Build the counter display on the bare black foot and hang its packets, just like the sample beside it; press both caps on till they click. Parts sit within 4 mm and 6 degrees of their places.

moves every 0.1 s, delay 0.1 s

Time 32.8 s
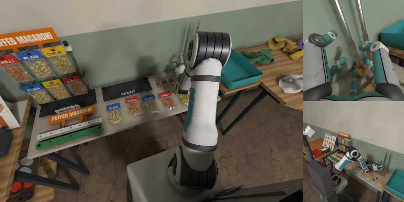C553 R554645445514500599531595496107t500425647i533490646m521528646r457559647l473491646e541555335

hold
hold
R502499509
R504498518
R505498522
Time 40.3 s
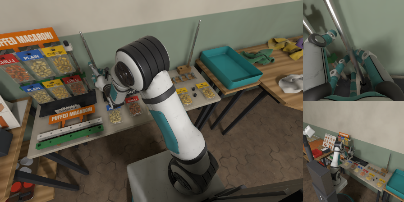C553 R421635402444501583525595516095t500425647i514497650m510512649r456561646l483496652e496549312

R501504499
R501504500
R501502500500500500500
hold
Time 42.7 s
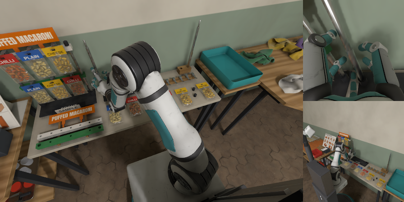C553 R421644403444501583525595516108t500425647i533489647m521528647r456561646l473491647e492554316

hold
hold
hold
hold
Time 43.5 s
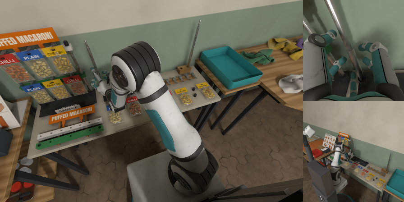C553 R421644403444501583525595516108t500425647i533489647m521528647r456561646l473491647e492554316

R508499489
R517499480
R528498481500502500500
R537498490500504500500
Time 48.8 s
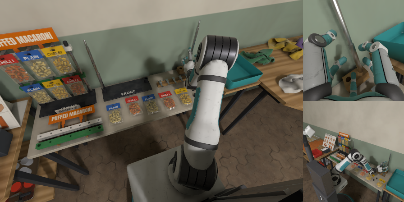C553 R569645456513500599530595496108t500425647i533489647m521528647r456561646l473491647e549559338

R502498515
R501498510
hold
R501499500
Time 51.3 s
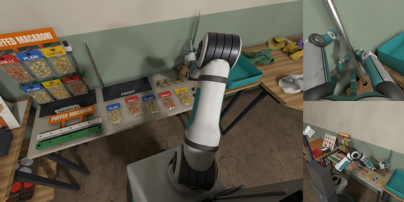C553 R566631460512500599531595496095t500425647i514497650m510512650r456561646l484496651e547554332

R460475481501493500500
R457480480501493500500
R454488480500492500500
R453495479500492500500
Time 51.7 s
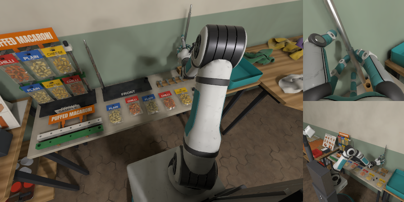C553 R550623453502500600531595499095t500425647i514497650m510512650r456561646l484496651e542547325

R453501479501492500500
R453505479501492500500
R453508479500492500500
R453510479500492500500
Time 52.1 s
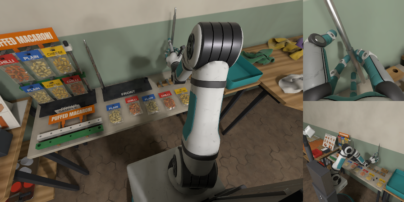C553 R526625443489500599531595504095t500425647i514497650m510512650r456561646l484496651e535543320

R454510479500492501500
R454510479500493501500
R455509480501494500500
R457509482501494500500
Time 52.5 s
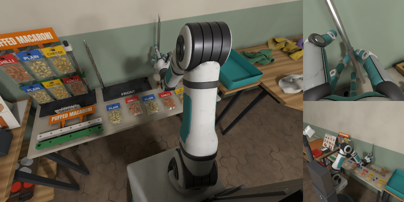C553 R508629435480500598529595506095t500425647i514497650m510512650r456561646l484496651e530543319

R464507485500496500500
R471506488
R478503491500499500500
R485501494
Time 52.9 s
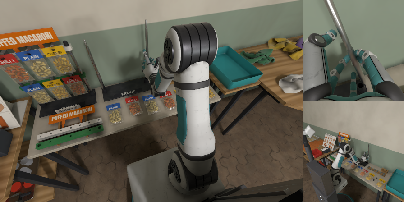C553 R493632428476499597530595508095t500425647i514497650m510512650r456561646l484496651e523544319

R493500497
hold
hold
hold
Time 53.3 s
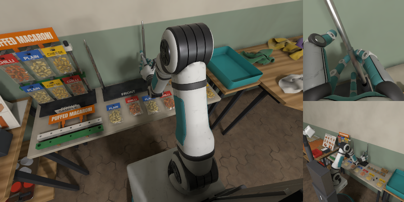C553 R490633427476500597529595508095t500425647i514497650m510512650r456561646l484496651e521544319

hold
hold
R502498500
hold
hold
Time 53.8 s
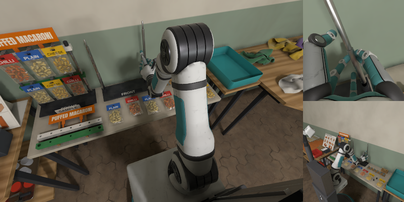C553 R490633428475500597529595508095t500425647i514497650m510512650r456561646l484496651e521544319

hold
hold
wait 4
R501504498500500501500
R501508498499500502500
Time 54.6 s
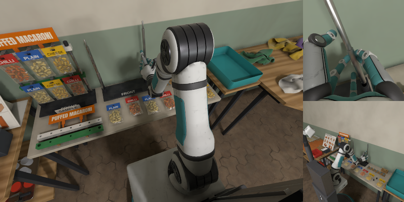C553 R490633428475499597529595508095t500425647i514497650m510512650r456561646l484496651e521544319

R501509498
R501506499
R501505499
R501504499
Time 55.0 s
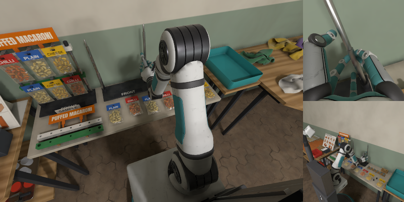C553 R491637427475500597528596507095t500425647i514497650m510512650r456561646l484496651e520546322

hold
hold
hold
R501506500
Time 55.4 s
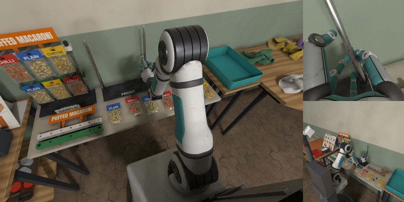C553 R491638427475500597528596507095t500425647i514497650m510512650r456561646l484496651e520547323

R501512500
R501513500
R501510499
R501505499
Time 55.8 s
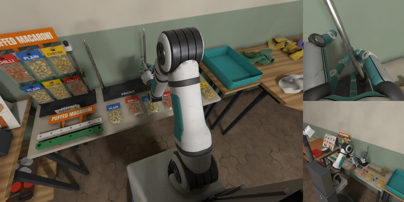C553 R491643427475500597528596507095t500425647i514497650m510512650r456561646l484496651e519550327

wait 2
Rt500499500i495498498m494497497r499501500l514504493
Rt500495501i520490505m506514504r497504501l489496503
Rt500490501i561478502m524538505r494508501l445482501
Rt500488500i582472489m535552501r493510500l418473489
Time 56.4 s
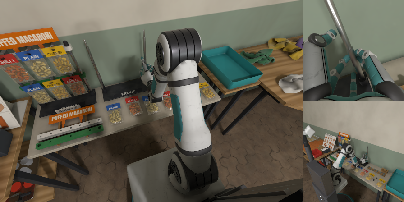C553 R491644427475500597528596507098t500423647i517495651m511513650r455562647l483494652e518550327

Rt500491499i573477480m537549493r495508499l421474479
R501499499t500495499i548485476m524532491l448483476
Ri523493484r499502500
Ri512497490l487496490
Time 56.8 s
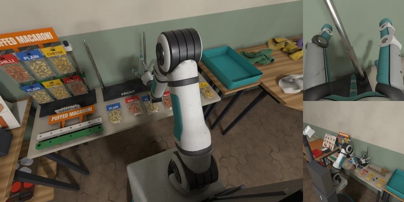C553 R491644427475500597528596507158t500411647i600467639m548567650r448572646l401467640e518550327

hold
Ri504499497
Rl497499497
hold
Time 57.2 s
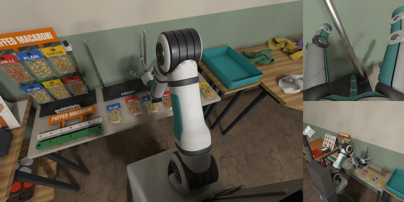C553 R491644427475500597528596507159t500410647i612464630m552573647r447573647l389464631e518550327

hold
hold
hold
hold
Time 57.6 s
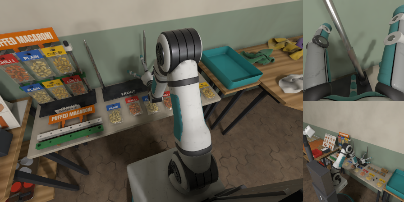C553 R491644427475500597528596507159t500410647i613463629m553573647r447573647l387463629e518550327

hold
hold
hold
hold
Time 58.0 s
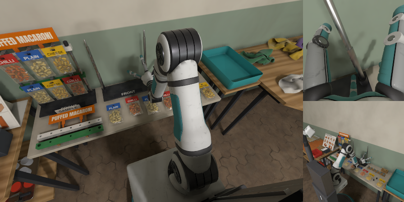C553 R491644427475500597528596507159t500410647i613463629m553573647r447573647l387463629e518550327

hold
hold
hold
R501499497t500501500m500499500r500499500
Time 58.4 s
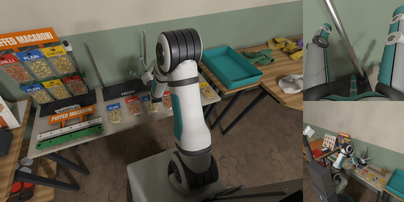C553 R491644427475500597528596507159t500410647i613463629m553573647r447573647l387463629e518550327

R504499487t500504500m498497500r502497500
R505499476499500499500t500507500m496494500r504494500
R500498468497498495500t500510500m494492500r506492500
R493498466495496490500t500511500m494491500r506491500
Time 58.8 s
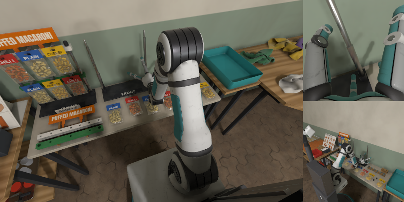C553 R492644420475502597530595506153t500415647i613463629m549568647r450568647l387463629e519547323

R485498469494493484500t500509500m494491500r506491500
R478498473494491480500t500507500m494491500r506491500
R475498474494490478500t500505500m493491500r507491500
R474499474495488478500t500505500m493491500r507491500
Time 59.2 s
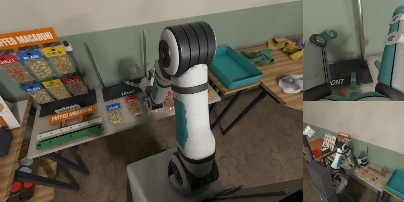C553 R484644407467517593553585503128t500427647i613463629m542557647r458557647l387463629e520539309

R475499474495487478500t500506500m493491500r507491500
R475498474496487479500t500507500m493491500r507491500
R475498474497486480500t500508500m493491500r507491500
R475498475498484480500t500509500m493490500r507491500
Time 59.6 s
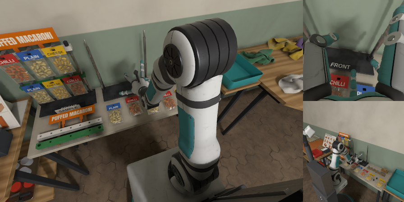C553 R474644397460533586574566509108t500433647i613463629m535548647r465548647l387463629e522535299

R475498475499483480500t500509500m493490500r507490500
R476498475499483481500t500508500m493490500r507490500
R476499476499483481500t500508500m493490500r507490500
R476499477500483482500t500509500m493490500r507490500
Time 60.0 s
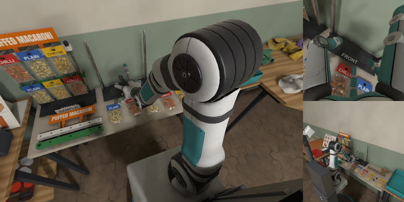C553 R462644385453547574586542528083t500444647i613463629m527537647r473537647l387463629e525532290

R476499477500482482500t500511500m493490500r507490500
R477498476500482483500t500511500m493490500r507490500
R477498477501481483500t500512500m496495500
R476499477501480484500t500511499m496495499r504495499
